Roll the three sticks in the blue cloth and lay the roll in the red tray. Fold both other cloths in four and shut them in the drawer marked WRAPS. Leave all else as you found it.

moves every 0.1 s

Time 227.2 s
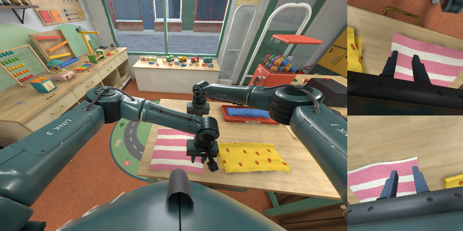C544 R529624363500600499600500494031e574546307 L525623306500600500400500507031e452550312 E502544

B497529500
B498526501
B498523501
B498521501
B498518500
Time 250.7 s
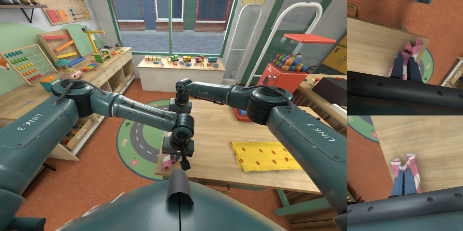C544 R503620362486599500599514493002e560548309 L500620306486599501401486506009e434545313 E502544

R512510500501500504500 L512510499500500504500
R512509500501500504500 L512510499500500504500
R513510501501500504500 L512510498500500504500
R512510501501500504500 L511510498500500504500
R512510500501500504500 L511510499500500504500
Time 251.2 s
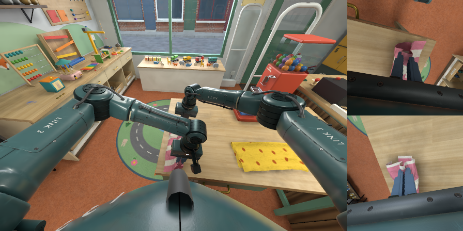C544 R509625362479598501598521494002e568552307 L506625306479598501403479506009e445549313 E502544

R511509500500500505500 L512509499500501504500
R511508500500500505500 L511508498500501504500
R510507501501500504500 L510508498500500504500
R510508500501500504500 L510507499500500504500
R510508500501500504500 L510507499500500504500
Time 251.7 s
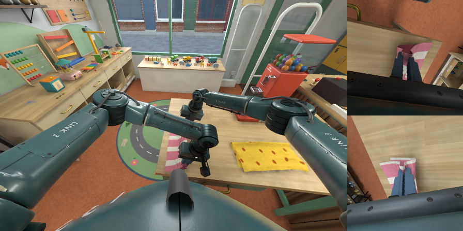C544 R514629361472596501596528494002e575555305 L511629305472596501404472507009e455552311 E502544

R510507500500500504500 L509507499500500504500
R510507500500500504500 L509508499500500504500
R509507501501501504500 L510508499500500504500
R509506501501501504500 L510507499500500504500
R509506500500500504500 L510507499500500504500
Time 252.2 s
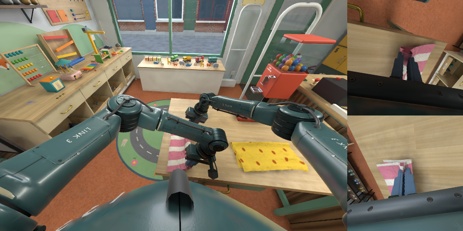C544 R519633361465593502593536494002e581558303 L516633305464593501407464506009e464555309 E502544

R510507500500500504500 L509507499500500503500
R510507500501500504500 L509507499501500504500
R509507500501500504500 L510507499501500504500
R509506500500500504500 L510507499500500504500
R508505500500500504500 L509506499500500503500
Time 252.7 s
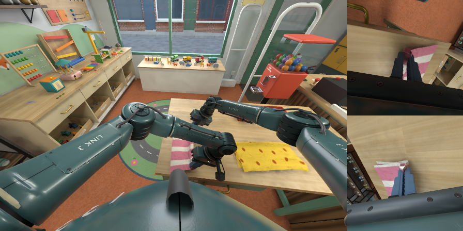C544 R524636361458591502590542494002e585562300 L521636305457590502410457506009e473558304 E502544

R506504500 L506504499500500502500
hold
hold
hold
R500500500500500500510
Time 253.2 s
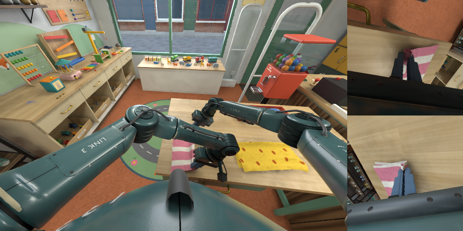C544 R525637361457590502590543494002e586563299 L522637305456590502410456506009e476559303 E502544

R501500500500500500516 L502501500500500499510
R501500499 L502501501500500499508
R501501499500500499513 L502500502500500499513
R501501499
R502500499500500499500 L502500501500500499500
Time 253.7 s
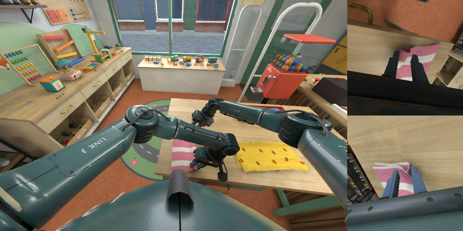C544 R526637361457590502590543494026e586563299 L523637305458591502410458506026e476559303 E502544

R506499499500500497500 L506499501500500497500
R509498499500500495500 L509498500500500495500
R511497499500500494500e502489502 L510497500500500495500
R511496499500500494503 L511496500500500494500
R510492500500500494500 L510492499500500493503
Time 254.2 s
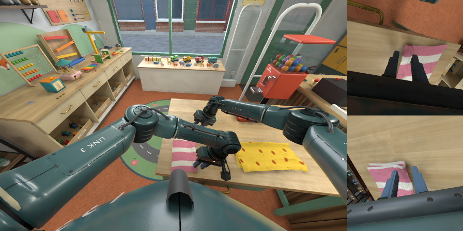C544 R531636360466594502594534494029e588559300 L528636305466594502406466506026e475559303 E502544

R508488500499500493500 L508488500500500493504
R506485500499500493500 L507485500499500493500
R506484499499500493504 L506484499499500493503
R505483499500500492500 L504483500500500492500e486486509
R501481500500500491503 L502481500500500491503e483485510
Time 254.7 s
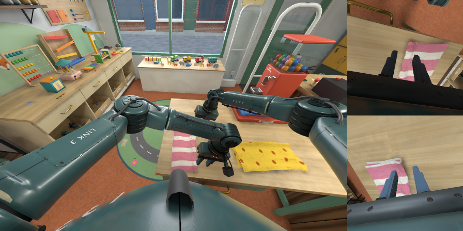C544 R534627360480598501598520494036e588552301 L531627305480598502402480506036e470554307 E502544

R499480500499500491500 L500480500499500491500e480491509
R499481500499500491500 L499481500499500492500e480492508
R500488500 L500489500500500495500
R500496500500500498500 L500496500
R501500500
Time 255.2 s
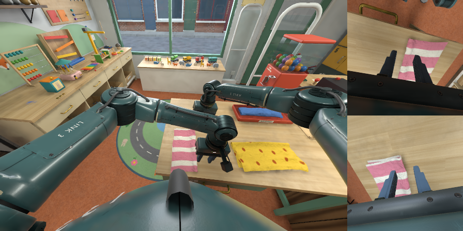C544 R533620360490599501599510494036e585546303 L531620305490599501401490507036e463550310 E502544

hold
hold
hold
B496499500
B485497500
B469494500
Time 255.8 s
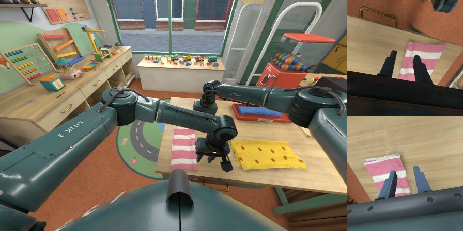C545 R534621360490599500599510494036e585546304 L531621305490599501401490507036e463550311 E502544

L500499497500500500500 B456492500
B448491500
B446490500
L500500501 B451491500
B462493500
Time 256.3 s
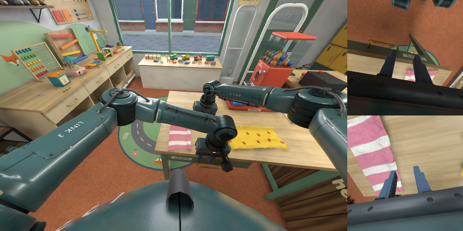C544 R534620361490599501599510494036e585546306 L530620305490599501401490507036e462550313 E502544

B476496500
hold
hold
hold
hold
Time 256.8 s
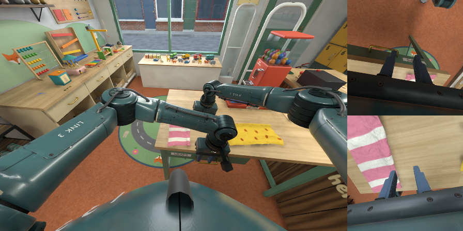C544 R534621360490599501599510494036e585546303 L531620305490599501401490507036e463550310 E502544

hold
hold
hold
R512499491501502506503
R523497482502503511504
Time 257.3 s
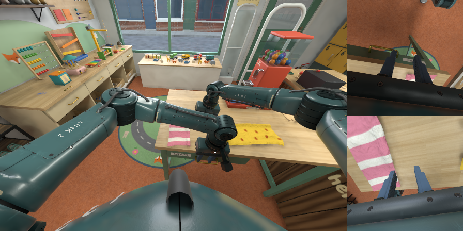C544 R537620358485599502598516492040e589546302 L531620305490599500401490507036e463550310 E502544

R529497478502504513500
R528497478502504514500
R528497479502504514500
R528496479501504514504
R528497479501504514500
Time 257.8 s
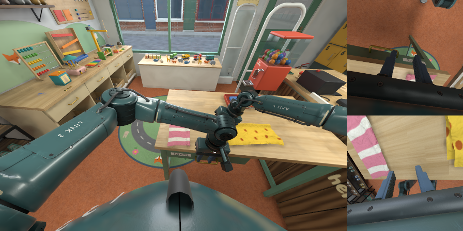C544 R551618348463593507592538487044e613548284 L531620305490599501401490507036e463550310 E502544

R528497479502504514500
R529496479502504513500
R527497479502505513500
R517505476503506514500
R506514473505507515500
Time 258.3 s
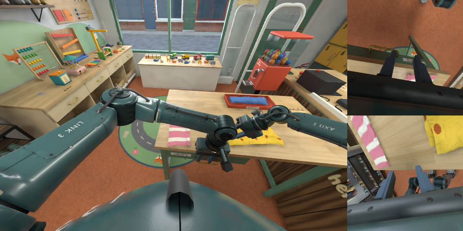C544 R564619334440578517576563481044e626550262 L531620305490599501401490507036e463550310 E502544

R501518471506508515500
R501518471507509515500
R502518471507509515500
R503518471506509515500
R503517471506509515500
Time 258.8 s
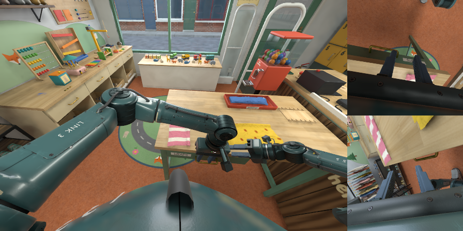C544 R565628319425555536551583478044e631553245 L531620305490599501401490507036e463550310 E502544

R502517470506508515500
R503518471507508515500
R502518474507509515500
R496524486507509513500
R488531500507508510500
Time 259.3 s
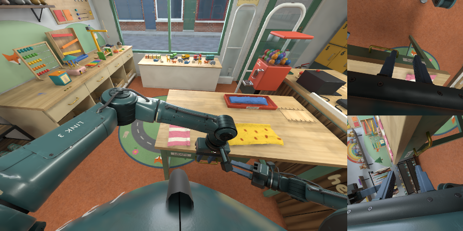C544 R565639308422530554525595483044e630560237 L531620305490599501401490507036e463550310 E502544

R484534507507507508500
R484534507507506508500e479545506
R485534506507506508500
R485535507506507508500
R485535507506507508500
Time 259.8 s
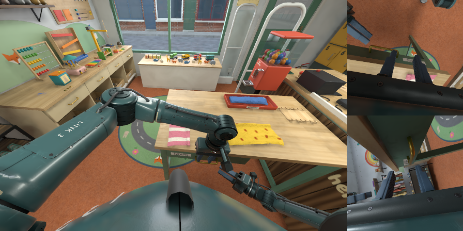C544 R557658311426510566508599493044e617585239 L531620305490599501401490507036e463550310 E502544

R486531506506507507500
R491520503504504504500
R497507501501502501500
hold
hold
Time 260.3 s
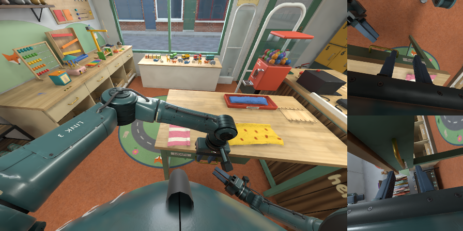C544 R554665312429503571502600498044e607597240 L531620305490599501401490507036e463550310 E502544

hold
hold
R496500508
R492499516
R490499520
R491499520
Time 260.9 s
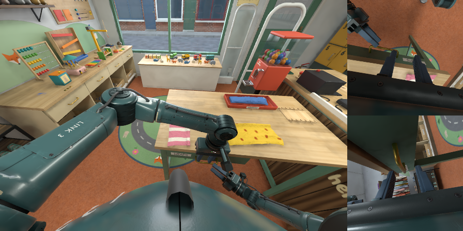C544 R551664318429503571502600498044e605598243 L531620305490599501401490507036e463550310 E502544

R491499520
R491499518
R494499511
hold
hold
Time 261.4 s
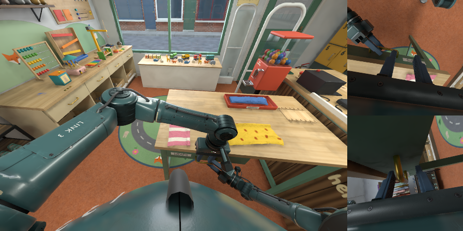C544 R548664325429503571502600498044e602599247 L531620305490599501401490507036e463550310 E502544

R500500500500500500460
R500500500500500500460
R500500500500500500460
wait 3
R500500500500500500465
hold
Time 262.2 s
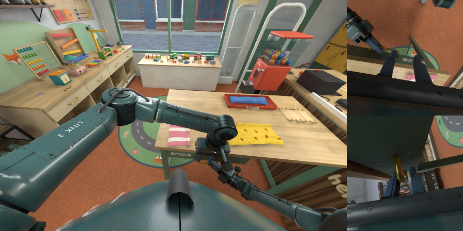C544 R548664325429503571502600498018e602599247 L531620305490599501401490507036e463550310 E502544

hold
hold
hold
hold
R500503497
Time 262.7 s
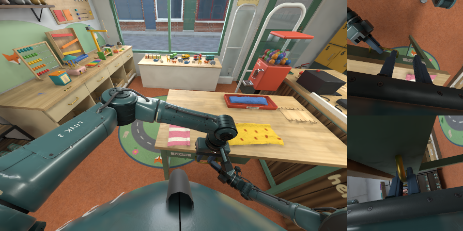C544 R548663325429501571500600498010e602600248 L531620305490599501401490507036e463550310 E502544

R500503494
R499502491
R499501488
R498501483
R498501481
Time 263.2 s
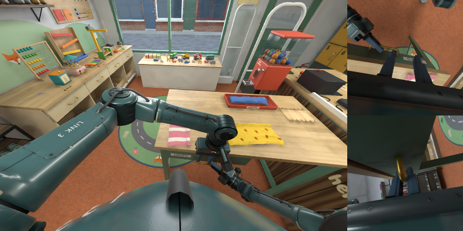C544 R547663323429501571500600498010e603599245 L530620305490599500401490507036e462550310 E502544

R498501479
R498501479e508494490
R498501479
R498501479
R498501479
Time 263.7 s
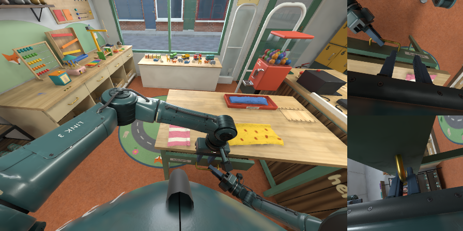C544 R547663316430501571500600498010e605598241 L530621305490599500401490507036e463550310 E502544

R498501480
R498501484
hold
hold
hold
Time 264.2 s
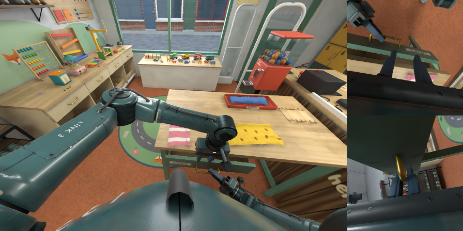C544 R546663312430501571500600498010e606598239 L530621305490599500401490507036e463550310 E502544

R498501484
R497501474
R496501469
R497501469
R497501470
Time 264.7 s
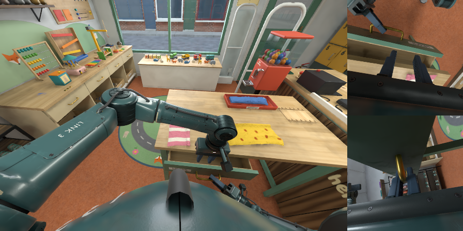C544 R545663302430502571500600498010e607597234 L530621305490599500401490507036e463550310 E502544

R496501469
R496501469
R496501469
R496501469e507494489
R496501469
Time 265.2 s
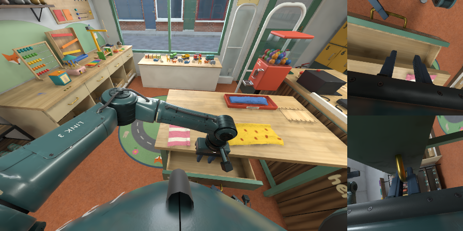C544 R544663290430501572500600498010e609595228 L530620305490599500401490507036e463550310 E502544

R496501469
R496501469
R496501469
R496501468
R496501468
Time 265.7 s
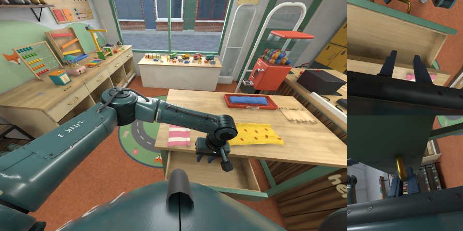C544 R543663278430501572500600498010e609594222 L530620305490599500401490507036e462550310 E502544

R496501470
R497501478
hold
hold
hold
R499501493499498497510
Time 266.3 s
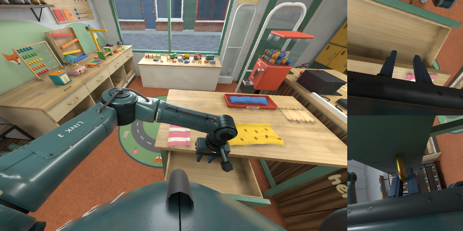C544 R542663274430501572500600498010e609594219 L530620305490599500401490507036e462550310 E502544

R499501496499498497530
R501501503
R502500505500500499516 L499500501
R508500498 L495500502500496500500
R514500491 L490499503501493499503
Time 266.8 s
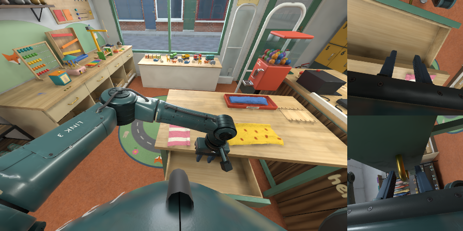C544 R543663273429504571502600497041e610593220 L530620305490599500401490505036e462550310 E502544

R516500487 L487499504501492499500
R516500488 L487499505501492499500
R517500488 L488499505500491499500
R517498489500500500503 L487499506500491499500
R513487495499500499500 L483500510500489499500
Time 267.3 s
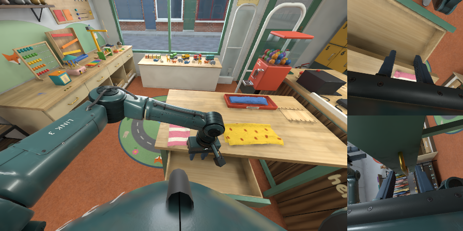C544 R552663267429504571503600497044e613589218 L523620308492600500401492489039e454549312 E502544

R510476501498500497500 L479500515501485498503
R508470504497500497500e524468505 L478500518500484496500
R508469505497501497500 L477500518500484496500
R507470505497501497500 L478501518500484497500
R508470505497500497503 L478501518500484497503
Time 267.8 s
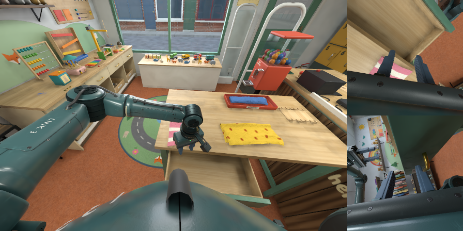C544 R557648268430512571508599492044e625573219 L511620317498600499408498461042e439550313 E502544

R508470505497500497500 L477500518500484497500e473498498
R508469505497501497500 L477500519500483496500e473498497
R508470504497501497500 L478500519500484496500e474499496
R508471507497500497500 L479501519500484497500
R502473518498500498500 L486501524500483498500
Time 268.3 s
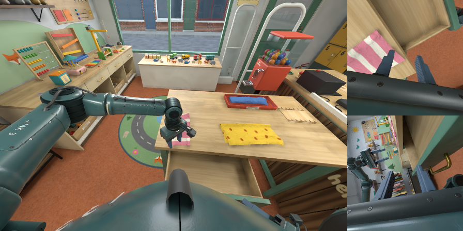C544 R562632271432521570515598485047e632553225 L499620327505600499424503435045e425550311 E502544

R496474529498499499500 L493502529499483498503
R493475535499499499500 L497502530498483498500
R493475536499499498500 L497502530498483498500
R493476535499499498500 L497502531499483498500
R494476535498499498503 L497502531499483498500
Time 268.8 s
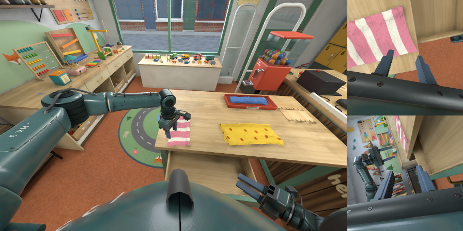C544 R558619289431525568518597483047e633542231 L497621343509600498449503414048e425553311 E502544

R494476534 L497502531498483498500
R493475535499499499500 L497502531498482498500
R493475535499499498500 L497502530499482498500e512500502
R493475535498499498500 L497501531499483498503
R494476535498499498500 L497501532499483498500
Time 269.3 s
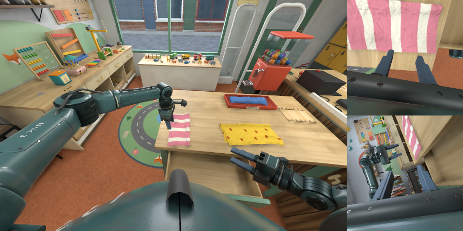C544 R555605307431529566521596480050e633539233 L495622360513599498479501402048e432554312 E502544

R494478532 L497502529499484498500
R497486520 L498501518500490499500
R499494507500500500500 L500500506500496499500
hold
R500500500 L499500500
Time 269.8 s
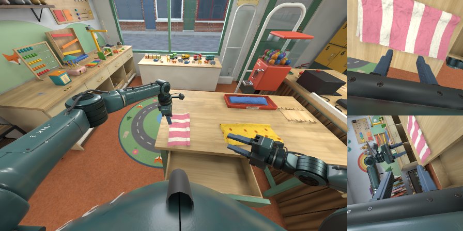C544 R553599316430531565522595479050e633541233 L494623367516599499495500400051e437555312 E502544

hold
hold
hold
R500501500
R502502502498501500500
R505505506497503500500
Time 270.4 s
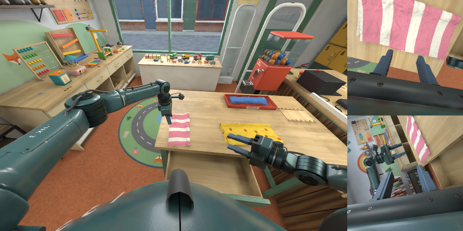C544 R553599316431531565522595478050e633542233 L494623368516599499495500400051e437555312 E502544

R507507511495505501500
R510510515492507501500
R512513519490509502500
R513516522488511503500
R513517524487512504500
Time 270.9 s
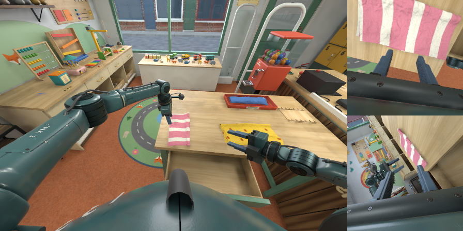C544 R559606326440541569513590458050e633549234 L494623368516599499495500400051e437555312 E502544

R512518526485513504500
R509519527483513505500
R505519527481513506500e493524519
R500517526480512506500e491522525
R495515525479512506500e489520529
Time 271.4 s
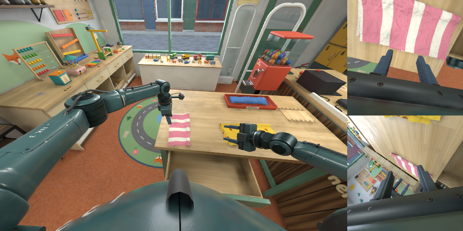C544 R561616340451558564492571430050e629561243 L494623368516599499495500400051e437555312 E502544

R489514522477511506500e487517534
R483512518476509505500e485513538
R478509514476508503500e483508541
R476505510476506500500e481503542
R476500506477505498500e480498541
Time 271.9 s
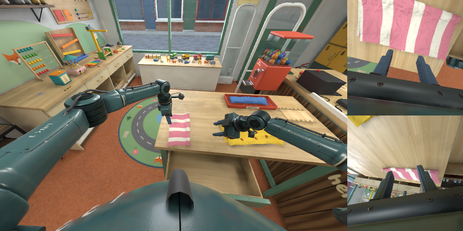C544 R550621348455580540477533409050e621567264 L494623368516599499495500400051e437555312 E502544

R477495504479505496500e480492540
R481491502481504495500e480489537
R484488501483503493500e480487534
R488487500485503492500e481485530
R491486499488503492500e483485525
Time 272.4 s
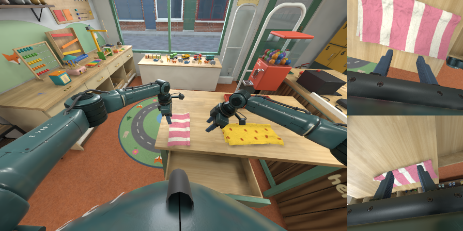C544 R541615349467593515472505404050e610561283 L494623367516599499495500400051e437555312 E502544

R493486499490503493500e485485520
R495488499493502494500e488488515
R497490499495501495500e491490511
R499495500497501496500e494494507
R499497500
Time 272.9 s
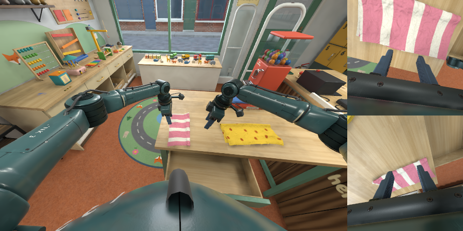C544 R539610349477597506469498405050e604556290 L494623368516599499495500400051e437555312 E502544

hold
hold
R499502502500499500500
R490510509499496499500
R481518517499492497500
